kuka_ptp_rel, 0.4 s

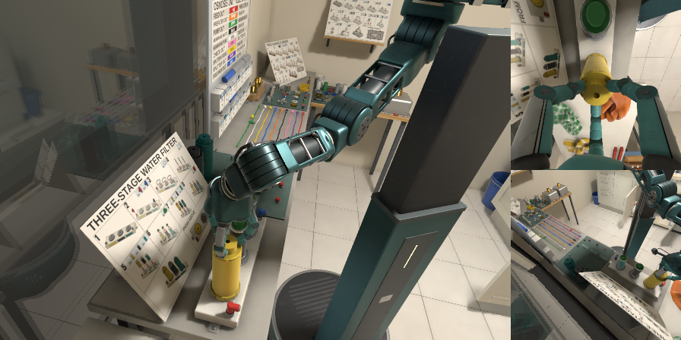R joints -118 60 36 -40 -94 -94, -133 541 196, 0 0 -100, -88 -48 0, 37, tips 0 -26 152, 24 14 151, -23 13 152. Torso joints 789. Base. Camera -564 664 697, 77 -30 -56, -31 -95 9

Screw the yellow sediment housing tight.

PTP_REL {A1 1.54, A2 -11.77, A3 24.98, A4 9.49, A5 10.91, A6 -37.02}
GRIP(43.7)
SET_thumb({thumb_x 0.0, thumb_y -3.5, thumb_z 0.2})
SET_index({index_x 2.9, index_y 2.6, index_z 0.5})
SET_middle({middle_x -3.2, middle_y 2.2, middle_z 0.1})
